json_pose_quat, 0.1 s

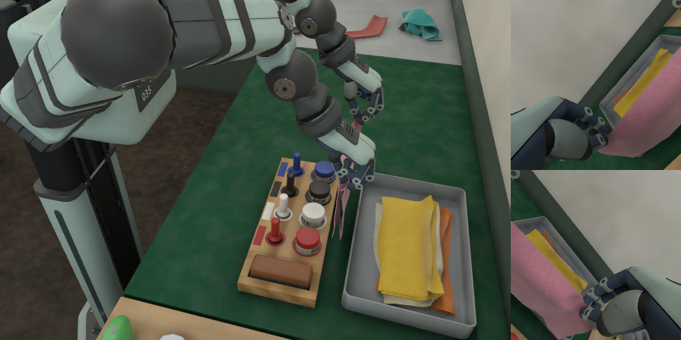R 501 -119 219, 0 0 -100, 100 -2 0, 0, tips 15 35 103, 20 48 105, 5 47 105, -8 36 47. L 504 67 218, 0 0 -100, -100 1 0, 0, tips 12 -41 102, 21 -48 105, 5 -52 104, -8 -36 47. Base. Camera 488 -640 681, -19 73 -66, 97 25 -1
{"right": {"position": [0.501, -0.119, 0.219], "rotation": [0.001, -0.714, -0.700, 0.002], "gripper": 0.000, "thumb": [0.015, 0.035, 0.103], "index": [0.020, 0.048, 0.105], "middle": [0.005, 0.047, 0.105], "ring": [-0.008, 0.036, 0.047]}, "left": {"position": [0.504, 0.067, 0.218], "rotation": [0.001, 0.704, -0.710, 0.001], "gripper": 0.000, "thumb": [0.012, -0.041, 0.102], "index": [0.021, -0.048, 0.105], "middle": [0.005, -0.052, 0.104], "ring": [-0.008, -0.036, 0.047]}, "base": [0.000, 0.000, 0.000]}

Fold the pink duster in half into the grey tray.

{"right": {"position": [0.501, -0.119, 0.217], "thumb": [0.015, 0.051, 0.095], "index": [0.018, 0.037, 0.101], "middle": [0.004, 0.036, 0.099]}, "left": {"position": [0.504, 0.067, 0.216], "thumb": [0.015, -0.058, 0.094], "index": [0.018, -0.037, 0.101], "middle": [0.005, -0.046, 0.101], "ring": [-0.008, -0.035, 0.047]}}
